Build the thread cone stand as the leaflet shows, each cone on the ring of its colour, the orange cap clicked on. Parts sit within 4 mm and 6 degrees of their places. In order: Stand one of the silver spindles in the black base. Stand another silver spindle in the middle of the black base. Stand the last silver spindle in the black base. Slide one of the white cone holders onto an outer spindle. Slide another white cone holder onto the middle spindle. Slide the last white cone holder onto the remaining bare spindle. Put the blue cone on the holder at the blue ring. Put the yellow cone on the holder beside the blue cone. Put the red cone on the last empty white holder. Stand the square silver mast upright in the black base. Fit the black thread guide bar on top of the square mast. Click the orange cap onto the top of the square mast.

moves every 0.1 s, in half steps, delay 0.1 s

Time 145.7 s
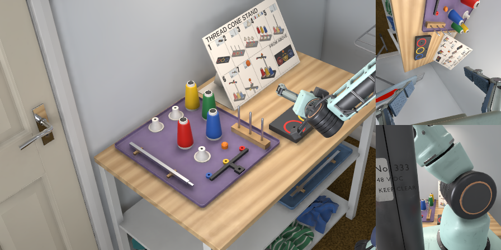C540 R567739556501545589409464519138e628645497

hold
B501501499
B502505498
B504509496
B506514493
B507518491
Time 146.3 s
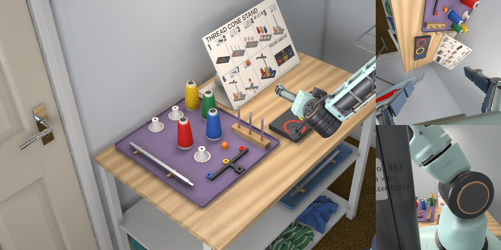C540 R565739555501545589409464520138e625645495

B509522489
B511526487
B512529486
B513531485
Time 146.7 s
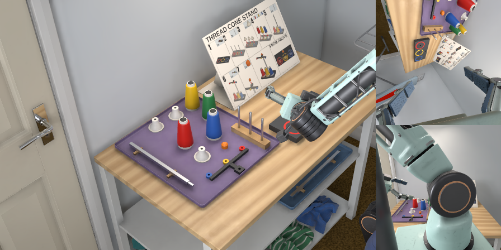C540 R557739553505545589410464523138e613645490

B514533484
B515535482
B516536482
B516536482
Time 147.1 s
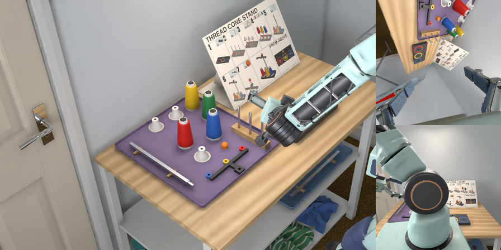C540 R544739549509545589411464528138e597645483

B516536482
B516536482
B515535482
B514533484
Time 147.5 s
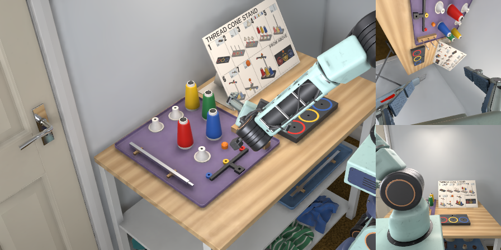C540 R530739546514545588413464533138e580645478

B513530485
B512527486
B510524488
B509521490
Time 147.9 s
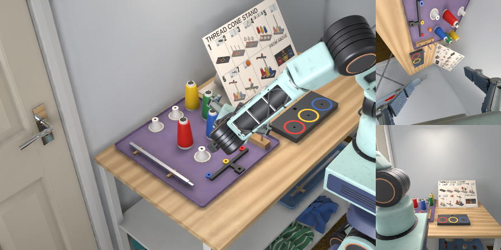C540 R519739544518545587414464537138e566645474

B507517492
B505513494
B503508496
B501504498
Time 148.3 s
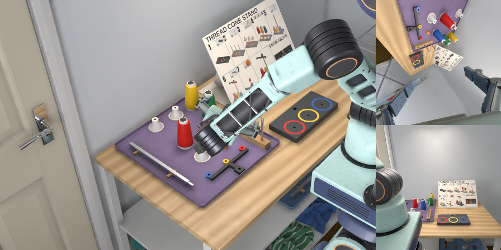C540 R513739543520545587415464539138e559645472

hold
hold
hold
hold
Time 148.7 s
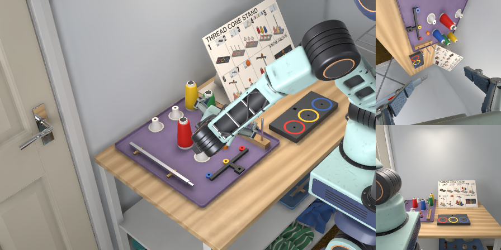C540 R513739543520545587415464539138e559645472

R504502508498506506500
R509504517496512512460
R516508528494518518460
R521512535493522522460
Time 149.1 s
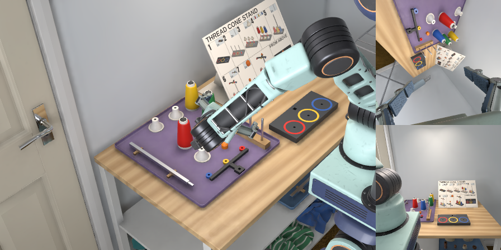C540 R515740546524549584422458547132e559644474

R523516536493524525460
R521518535493524525460
R521520535491524524460
R521520535490524525460
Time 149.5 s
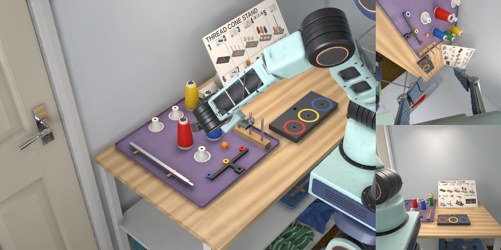C540 R519744554528559576441448562077e558641480

R518520535492524527460
R520520533493526525463
R518520532491524524500
R518522532490524525500
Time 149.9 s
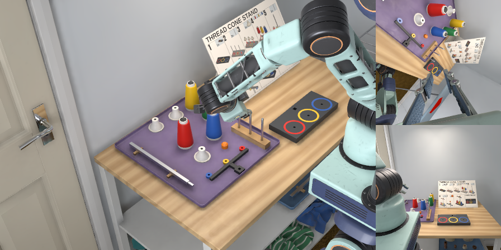C540 R523749562529569566465443575026e558639486

R520522533492524527500
R520522533493524525500
R519524530491524524500
R518524532490524525500
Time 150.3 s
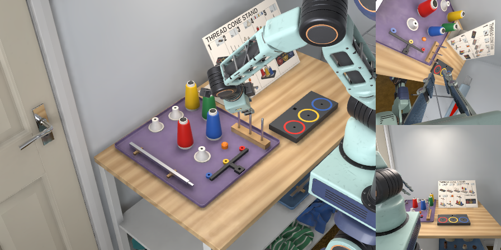C540 R528754569527578556491444582026e559637493

R518524532492524527500
R519522530493524525500e502494527
R518524532493524525500e499496530
R516524531491524524500e502494537
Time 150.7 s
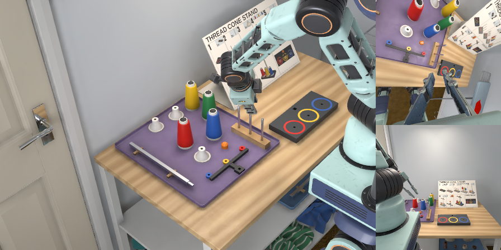C540 R531759577520586547517450585026e559636499

R516526531490526525500e505494542
R516526531492524527500e505494545
R518526529493524525500
R516526528490524525500
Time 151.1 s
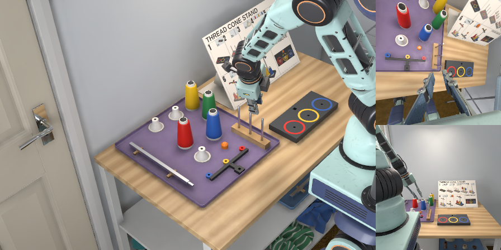C540 R535765584511592538542461582026e560634509

R516526531490524525500
R516526531493524525500
R515528527493524525500
R513528528492524527500
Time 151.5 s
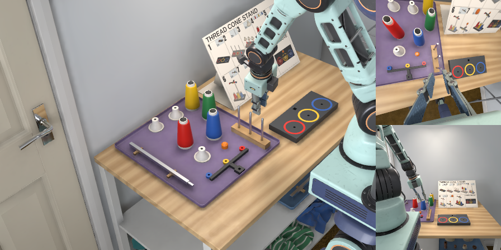C540 R539771590500595531563477574026e563634523

R515530527492524527500
R514530524491524524500
R510528520494520521500
R506522515495516516500
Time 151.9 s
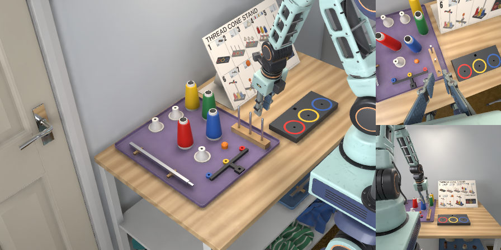C540 R541778596487596526578493563026e570634539

R505516507496512512500
R503510502498506509500
R502506501499504504500
R500502500499502502500
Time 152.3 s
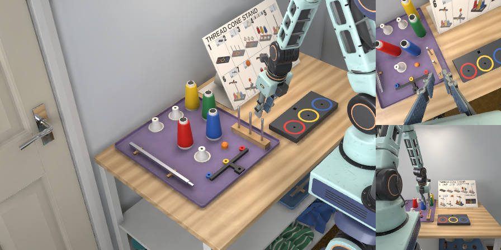C540 R542781597483595525582500557026e575635546

hold
hold
hold
R498522503
R496542505
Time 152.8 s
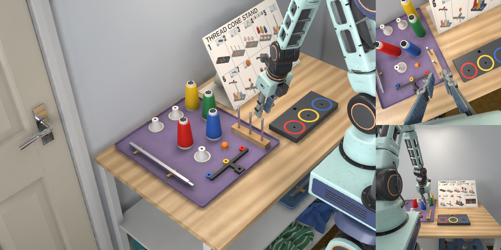C540 R542781597482595525582500557026e575636548

R496548505
R499542502
R500528500
R500514500500500500474
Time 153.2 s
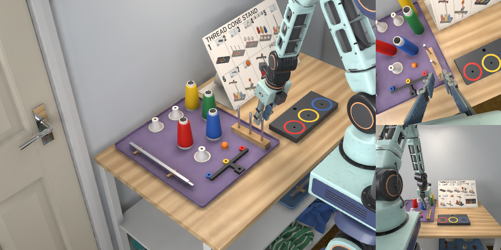C540 R541791598483595525582500557026e572642556

R500506500
R500504500
hold
hold
